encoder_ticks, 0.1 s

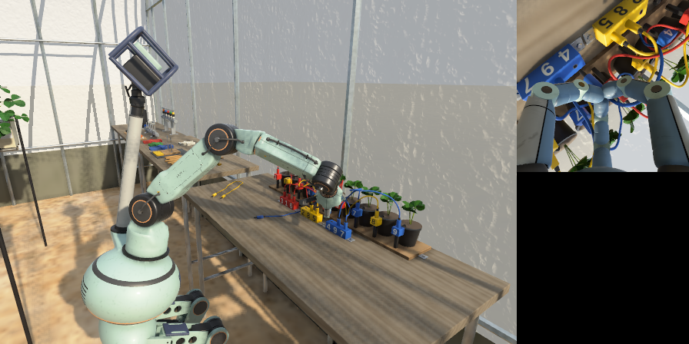R joints 49 32 71 60 78 -105, 540 -316 101, 56 48 -68, 55 40 73, 0, tips 0 -7 130, 9 2 134, -8 2 134. Torso joints 68. Base. Camera -234 -1079 561, 50 81 -30, 85 -52 -1
2609,2409,2860,2726,2933,850,0,0,-7,130,9,2,134,-8,2,134,68,0,0,2048

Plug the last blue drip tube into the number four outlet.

2603,2433,2855,2751,2920,838,17,0,8,119,-18,-10,106,19,-11,106,68,0,0,2048
